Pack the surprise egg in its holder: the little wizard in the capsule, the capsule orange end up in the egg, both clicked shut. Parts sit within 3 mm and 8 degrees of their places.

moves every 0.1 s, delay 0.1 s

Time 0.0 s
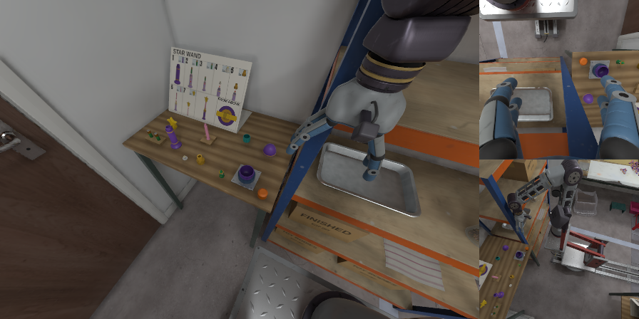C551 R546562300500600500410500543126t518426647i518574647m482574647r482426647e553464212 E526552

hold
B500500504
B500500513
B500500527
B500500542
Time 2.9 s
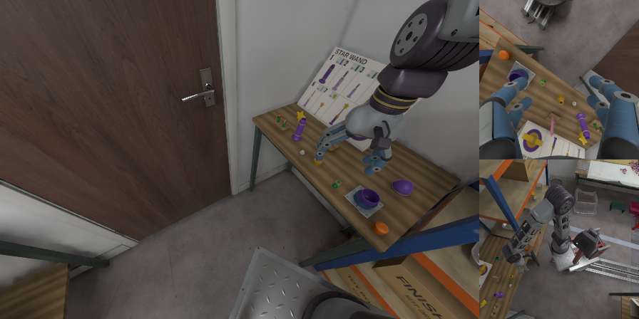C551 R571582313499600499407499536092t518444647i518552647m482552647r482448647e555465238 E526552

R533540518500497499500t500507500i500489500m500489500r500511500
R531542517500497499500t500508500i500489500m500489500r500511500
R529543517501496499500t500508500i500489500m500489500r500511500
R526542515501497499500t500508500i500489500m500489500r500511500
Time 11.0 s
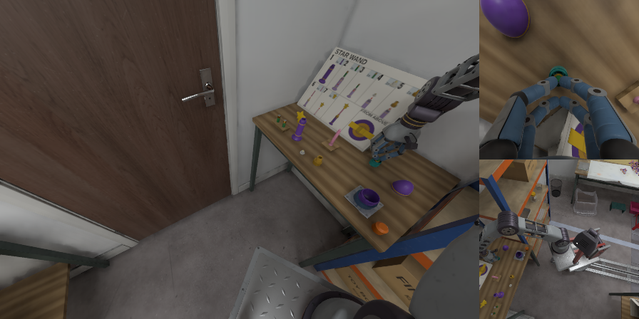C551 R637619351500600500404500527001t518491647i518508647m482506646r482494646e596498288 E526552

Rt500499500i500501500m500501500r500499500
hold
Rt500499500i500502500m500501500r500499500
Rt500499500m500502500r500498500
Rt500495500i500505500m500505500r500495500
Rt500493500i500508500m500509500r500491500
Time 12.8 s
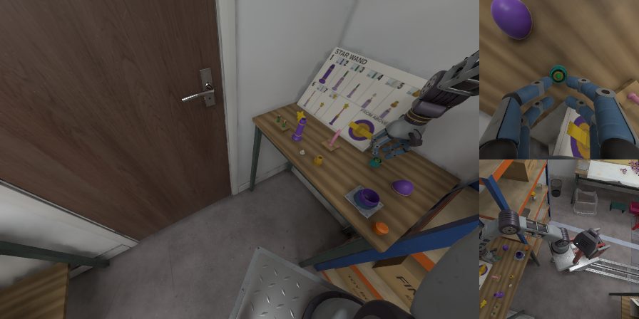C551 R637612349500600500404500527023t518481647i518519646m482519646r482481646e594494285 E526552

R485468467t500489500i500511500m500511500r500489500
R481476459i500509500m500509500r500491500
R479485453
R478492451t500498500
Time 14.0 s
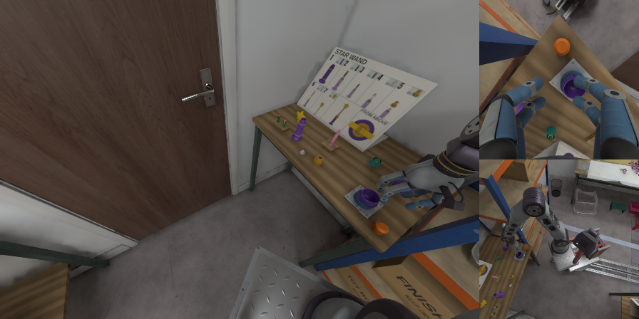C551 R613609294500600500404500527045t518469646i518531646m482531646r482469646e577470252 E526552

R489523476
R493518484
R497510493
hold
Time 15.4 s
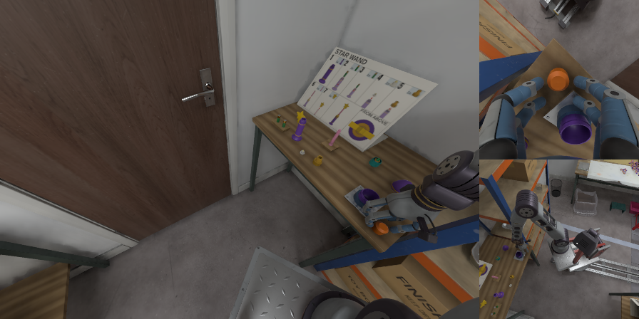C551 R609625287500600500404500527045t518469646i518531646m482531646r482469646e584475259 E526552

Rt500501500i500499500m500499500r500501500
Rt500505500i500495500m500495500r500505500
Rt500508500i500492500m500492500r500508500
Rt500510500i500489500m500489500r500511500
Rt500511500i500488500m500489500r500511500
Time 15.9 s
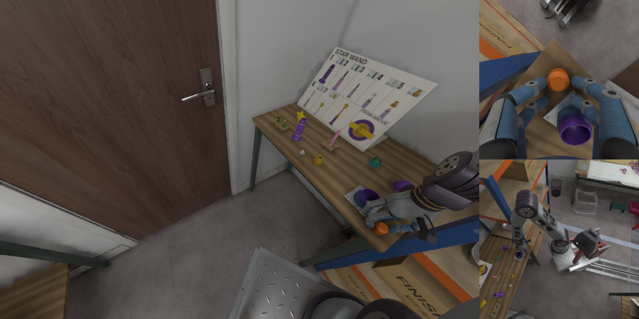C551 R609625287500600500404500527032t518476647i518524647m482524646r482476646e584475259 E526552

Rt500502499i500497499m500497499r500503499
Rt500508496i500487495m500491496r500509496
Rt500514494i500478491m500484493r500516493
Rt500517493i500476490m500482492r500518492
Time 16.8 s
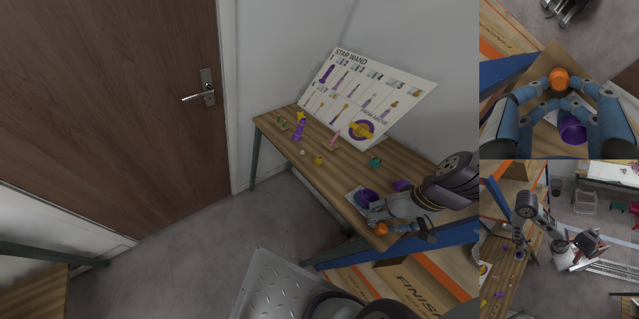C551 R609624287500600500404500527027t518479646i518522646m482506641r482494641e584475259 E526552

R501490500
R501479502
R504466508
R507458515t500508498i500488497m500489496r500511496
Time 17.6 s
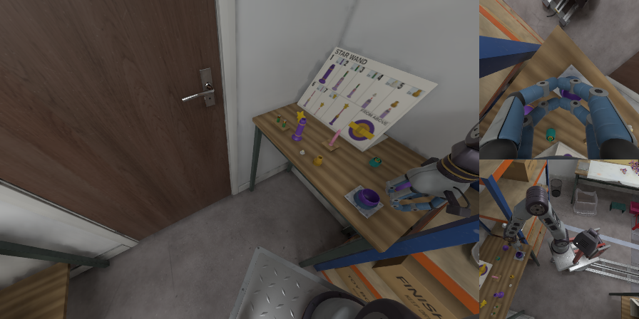C551 R614604297500600500404500527006t518488646i518510645m482511646r482489646e574469250 E526552

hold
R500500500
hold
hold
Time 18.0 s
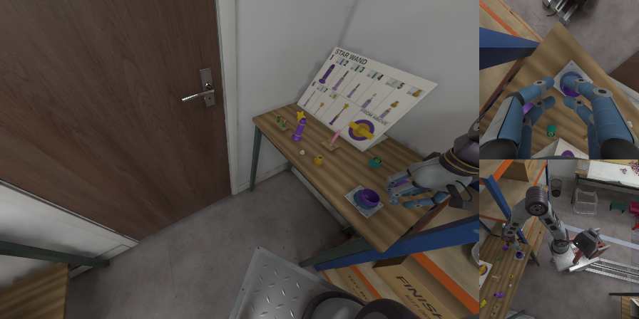C551 R614604297500600500404500527013t518486647i518514647m482514647r482486647e575469250 E526552

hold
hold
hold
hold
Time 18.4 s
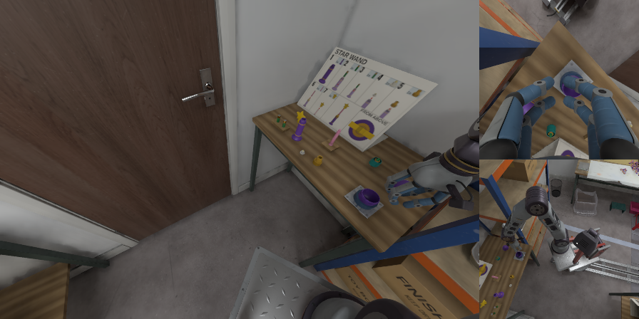C551 R614604297500600500404500527013t518485647i518514647m482514647r482486647e574469250 E526552

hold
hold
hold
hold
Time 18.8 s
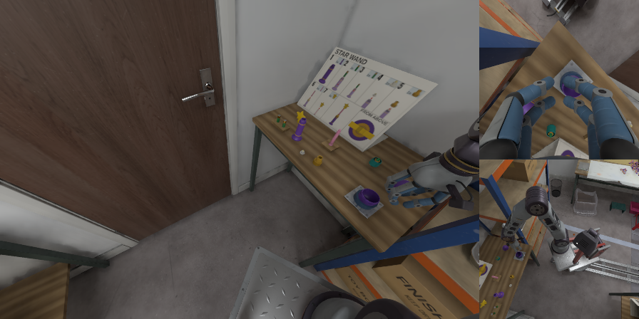C551 R614604297500600500404500527013t518485647i518514647m482514647r482486647e574469250 E526552

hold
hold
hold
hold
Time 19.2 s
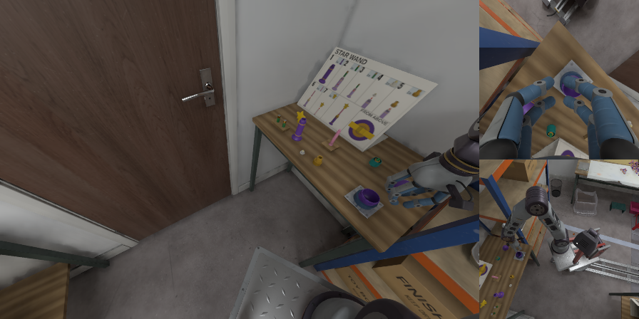C551 R614604297500600500404500527013t518485647i518514647m482514647r482486647e575469250 E526552

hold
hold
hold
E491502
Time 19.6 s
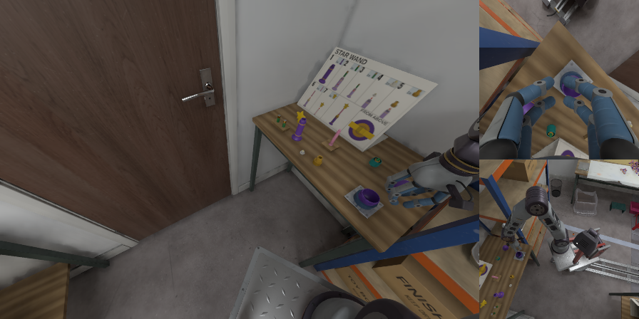C551 R614604297500600500404500527013t518485647i518514647m482514647r482486647e575469250 E526552

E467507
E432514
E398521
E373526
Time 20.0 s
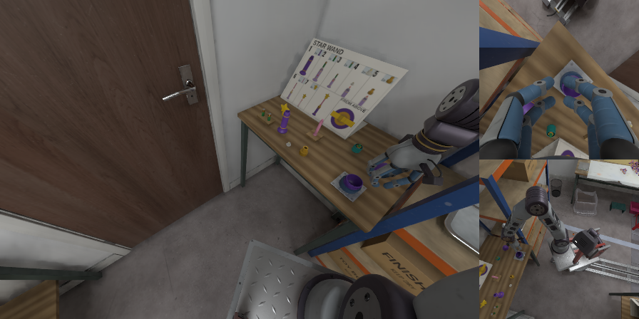C554 R597603320500600500400500506013t518485647i518514647m482514647r482486647e568468265 E514554

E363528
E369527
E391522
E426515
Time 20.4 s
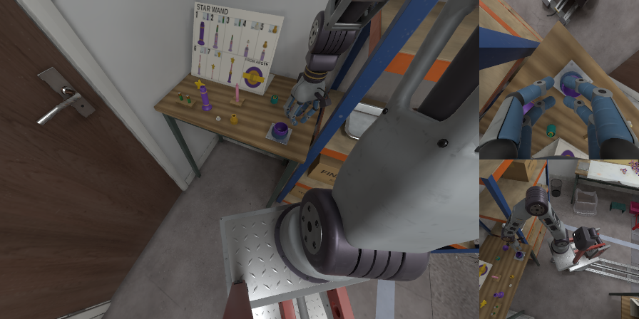C560 R536601358500600500411500454013t518485647i518514647m482514647r482486647e540466297 E483560

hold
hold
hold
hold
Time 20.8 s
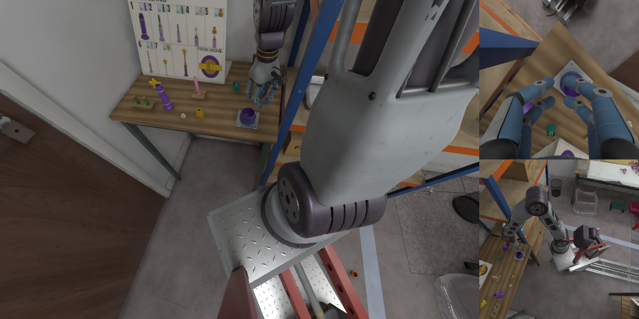C562 R518600362500600500418500442013t518485647i518514647m482514647r482486647e530466302 E475562

hold
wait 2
B495503500
B485511500
B471521500
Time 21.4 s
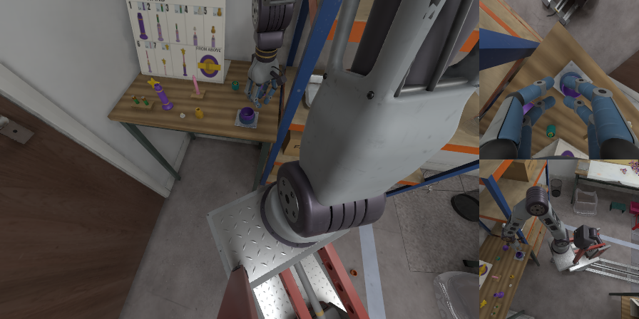C562 R518600362500600500419500442013t518485647i518514647m482514647r482486647e530466302 E475562

B459528500
B453532500
B453533500
B459529500
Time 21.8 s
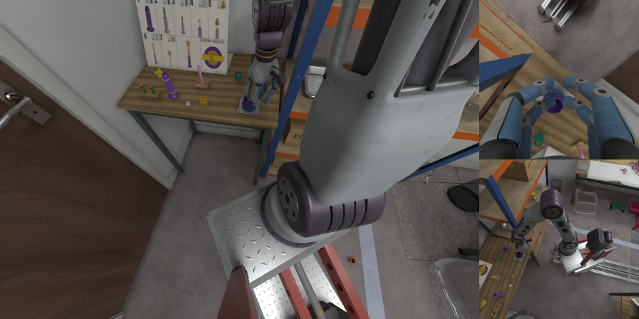C562 R518600362500600500419500442013t518485647i518514647m482514647r482486647e530466302 E475562

B468522500
B482512500
B494504498
B498502492
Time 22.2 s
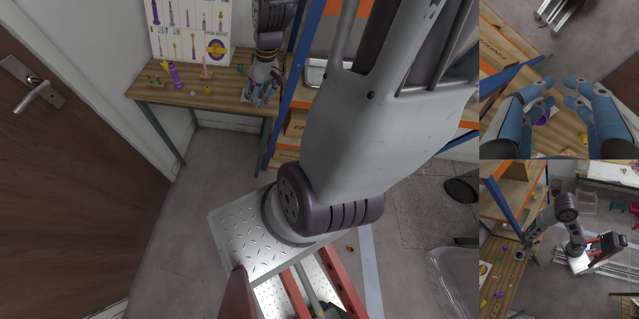C562 R518600362500600500419500442013t518485647i518514647m482514647r482486647e530466302 E475562

B494504483
B488508473
B483512464
B478514456
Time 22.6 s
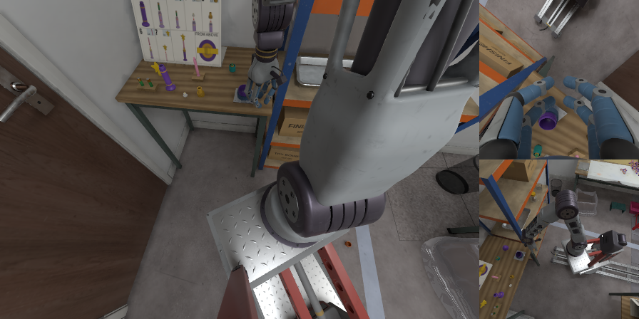C562 R518600362500600500419500442013t518485647i518514647m482514647r482486647e530466302 E475562

B472516448
B468518441
B463519434
B459518428
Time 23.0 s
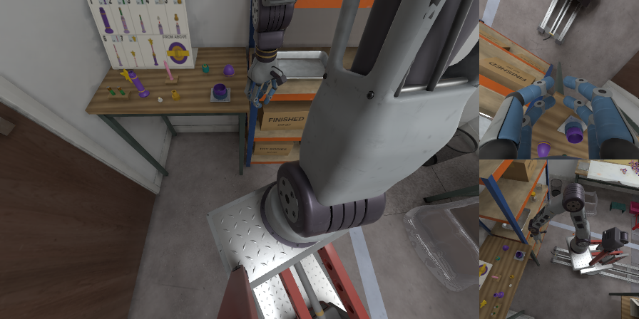C562 R518600362500600500419500442013t518485647i518514647m482514647r482486647e530466302 E475562

B455517423
B451516419
B447515416
B445512414
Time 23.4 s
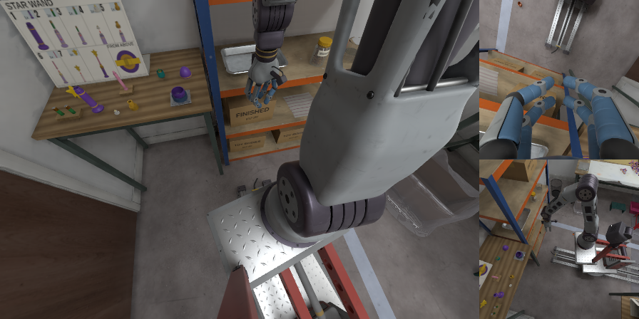C562 R518600362500600500419500442013t518485647i518514647m482514647r482486647e530466302 E475562

B443508413
B443504412
B444501413
B446498415
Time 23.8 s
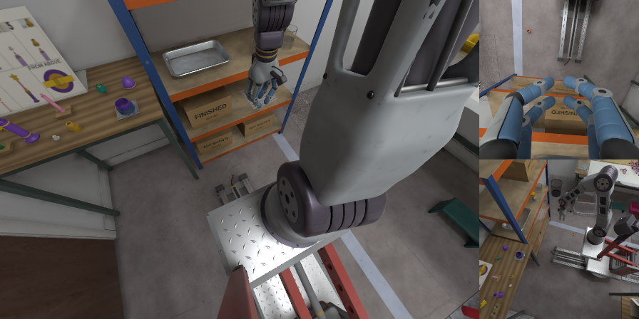C562 R518600362500600500419500442013t518485647i518514647m482514647r482486647e526466303 E475562

B448495419
B452492423
B456490428
B461489433
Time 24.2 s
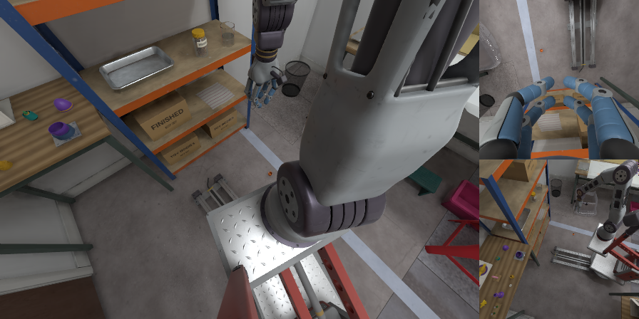C562 R518600362500600500419500442013t518485647i518514647m482514647r482486647e530466302 E475562

B466489440
B472489448
B477490456
B482491464
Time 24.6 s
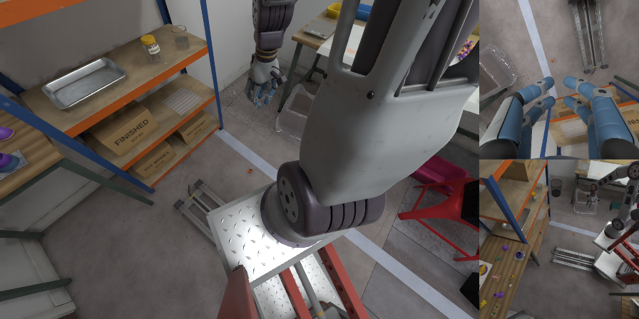C562 R518600362500600500419500442013t518485647i518514647m482514647r482486647e530466302 E475562

B486493472
B491495482
B496497492
hold
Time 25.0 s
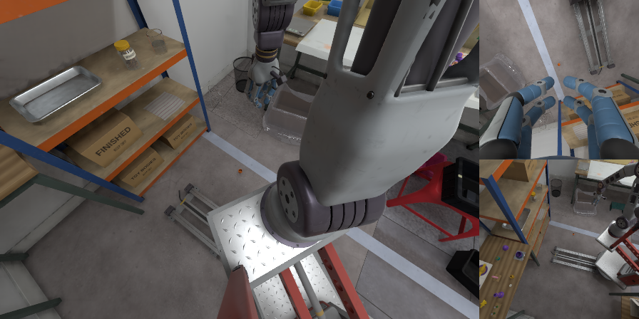C562 R518600362500600500419500442013t518485647i518514647m482514647r482486647e530466302 E475562

hold
hold
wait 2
R500502500
R500505500e500505501
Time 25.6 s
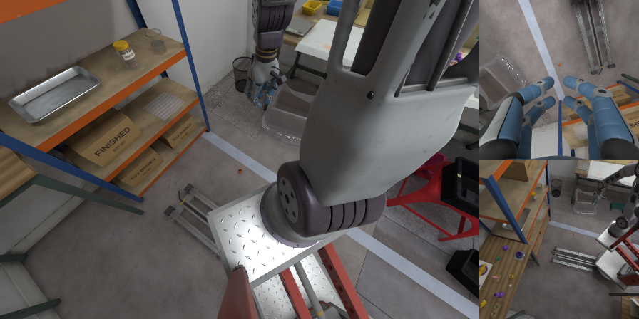C562 R518600362500600500419500442013t518485647i518514647m482514647r482486647e530466302 E475562

R500510501e499510501
R500514501e499514500
R500518500e499517501
R500522500e499520502
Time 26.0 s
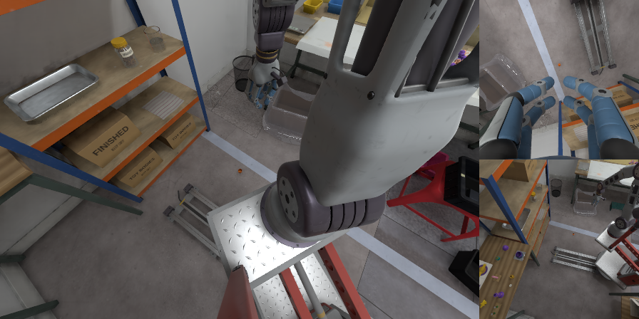C562 R519600361500600500419500442013t518485647i518514647m482514647r482486647e531464301 E475562

R500526500e498522504
R500527500e498523505
R500526500e498522504
R500523500e499521502
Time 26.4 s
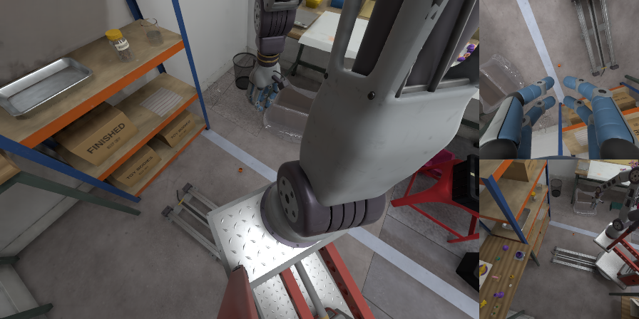C562 R520602359500600500419500442013t518485647i518514647m482514647r482486647e531465301 E475562

R500522500e499521501
R500522499e499521500
R500521499e500521499
R500521500e500521500
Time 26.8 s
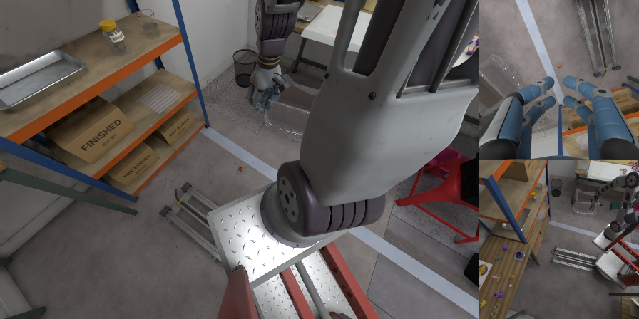C562 R520602358500600500419500442013t518485647i518514647m482514647r482486647e531464300 E475562

R500521500e500521500
R500521500e500521499
R500521499e500522499
R500522500e500522499
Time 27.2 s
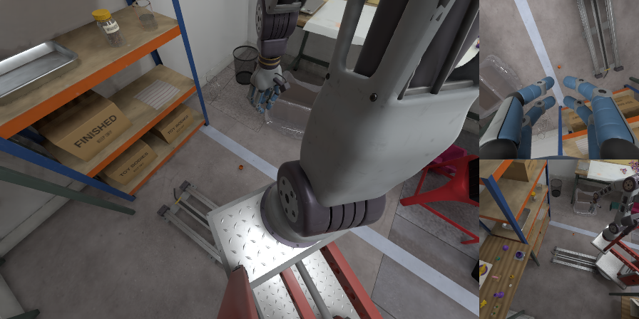C562 R520602357500600500419500442013t518485647i518514647m482514647r482486647e531465300 E475562

R500523500e500522500
R500522500e500522499
R501522499e500522499
R501521499e501522498
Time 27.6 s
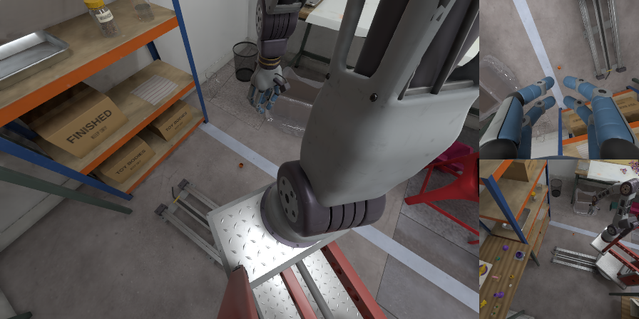C562 R520602357500600500419500442013t518485647i518514647m482514647r482486647e531465300 E475562

R500522500e501522499
R500522500e500523499
R500522500e501523499
R500522500e501523498
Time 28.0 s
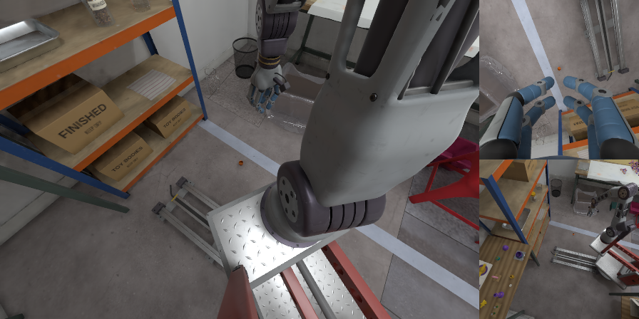C562 R520602358500600500419500442013t518485647i518514647m482514647r482486647e531465300 E475562

R500522500e501523498
R500522500e501523499
R500522500e501523499
R500523500e501523499
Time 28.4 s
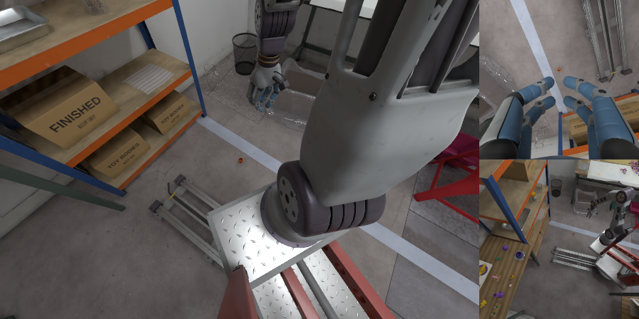C562 R520602359500600500419500442013t518485647i518514647m482514647r482486647e531465301 E475562

R500522499e501523498
R500521500e501523497
R500518500e502523495
R500514501e502520494
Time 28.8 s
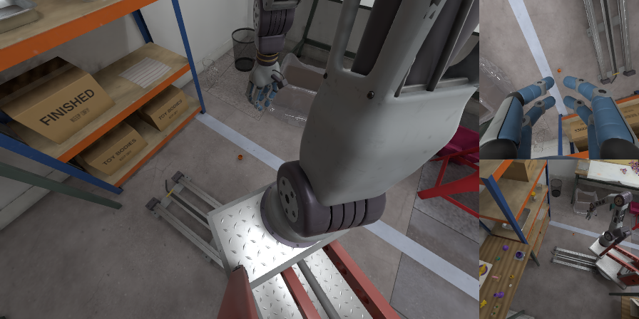C562 R519601361500600500419500442013t518485647i518514647m482514647r482486647e530466302 E475562

R500509501e501513496
hold
hold
hold
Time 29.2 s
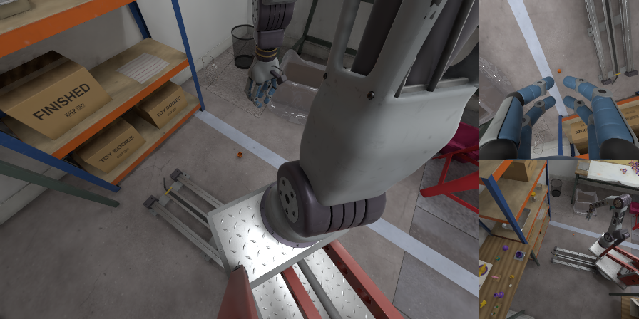C562 R518600362500600500419500442013t518485647i518514647m482514647r482486647e530466302 E475562

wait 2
R496508506499503500500t500498500i500502500m500502500r500498500
R493517513499506500500t500495500i500505500m500506500r500495500
R489529520499508500500t500492500i500508500m500509500r500491500
R488537524499508500500t500490500i500511500m500511500r500489500
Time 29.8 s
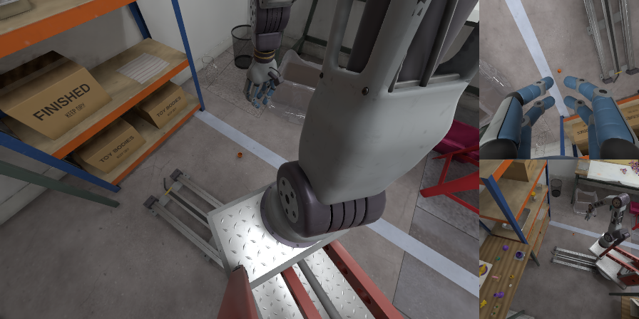C562 R516604366500600499416500446019t518482647i518517647m482517647r482483647e528469310 E475562

R486545526498508500500t500489500i500512500m500511500r500488500
R487548525498507500500t500490500i500510500m500510500r500490500
R488550524499507500500
R489550522499508500500
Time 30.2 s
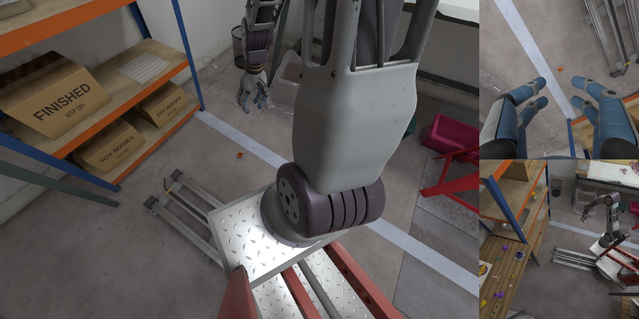C562 R511622376501600496410499456044t518469647i518530647m482530647r482470647e522482331 E475562

R490552519499508500500
R491553518499508500500
R492553516499508499500
R492553515499508499500
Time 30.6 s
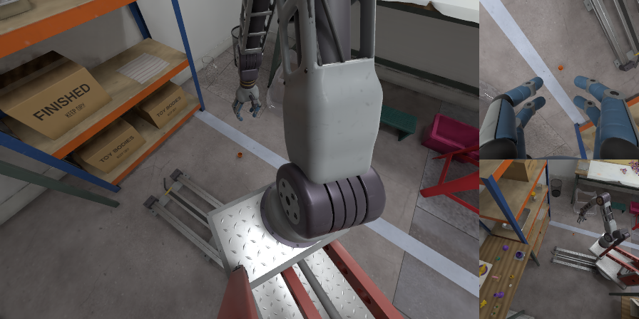C562 R506646384501600493405499468048t518468647i518532647m482532647r482468647e517499348 E475562

R493554513500507500500
R494555511500507500500
R495555509499508500500
R495555509499508500500
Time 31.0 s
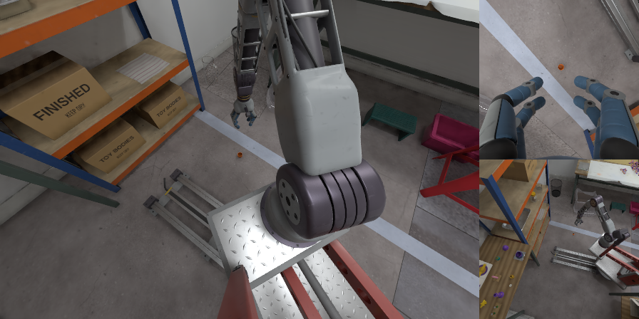C562 R504666388501600492403499477048t518468647i518532647m482532647r482468647e513519360 E475562

R496556508499508500500
R497556507499508500500
R497556506499508500500
R497555506499507500500
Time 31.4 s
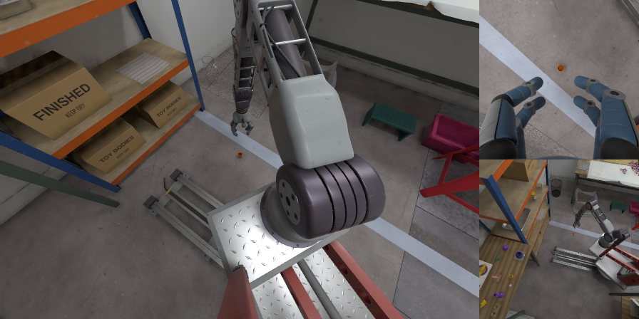C562 R503689392500599489401499488048t518468647i518532647m482532647r482468647e511541367 E475562

R498556504499507500500
R499556503499508500500
R499556502499508500500
R499555502499508500500
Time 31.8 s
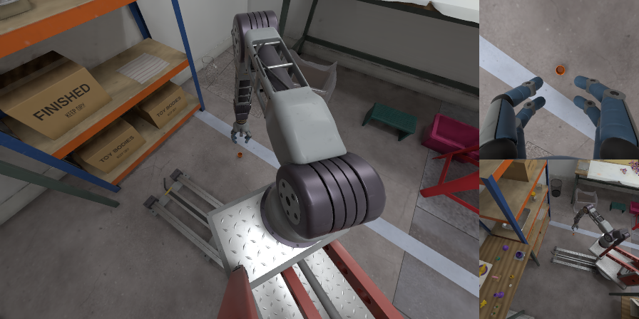C562 R502712393499599487400499499048t518468647i518532647m482532647r482468647e511564371 E475562

R500553501499508500500
R500548501500508500500
R500537500500507500500
R500526500499507500500
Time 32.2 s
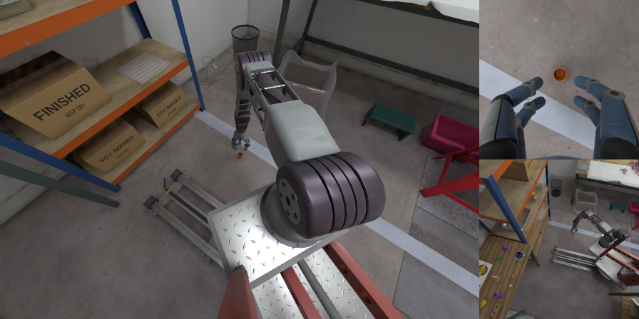C562 R501732394498599485401500510048t518468647i518532647m482532647r482468647e512584369 E475562

R500513501
R500505500500502500500
hold
hold
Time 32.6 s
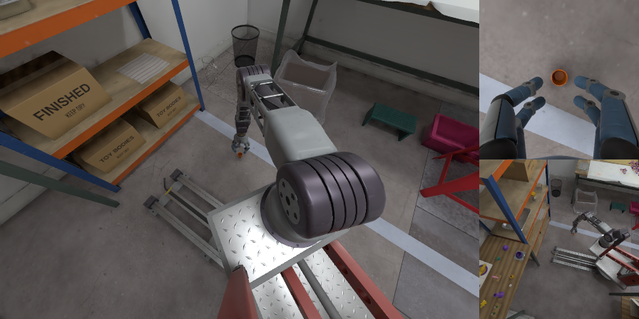C562 R501737394497599485401500515048t518468647i518532647m482532647r482468647e512588369 E475562

hold
hold
hold
R500508501
R500517502
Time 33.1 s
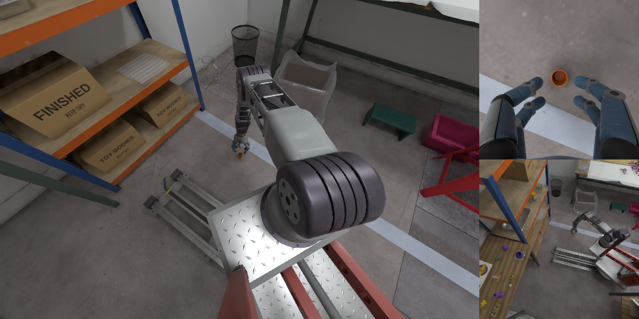C562 R501738394497599485401500515048t518468647i518532647m482532647r482468647e512589368 E475562

R501523501
R500523501
R500520501
R500514500
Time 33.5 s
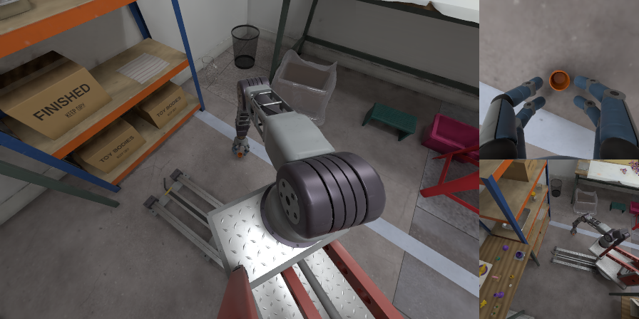C562 R501747394497599484401500515048t518468647i518532647m482532647r482468647e513600366 E475562

R500506501
R500502500
hold
Rt500503500i500498500m500498500r500502500
Rt500506500i500494500m500494500r500506500
